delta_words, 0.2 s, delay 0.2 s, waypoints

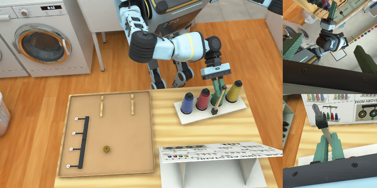R 287 833 547, 20 57 -80, -97 -1 -24, 9. L 541 690 645, -91 38 -15, -19 -73 -65, 110. Base. Camera 1008, -5 83 56, 100 6 0

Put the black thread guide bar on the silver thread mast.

R away 2 tipleft 1 open 27 L right 1 tipaway 0 B500500500
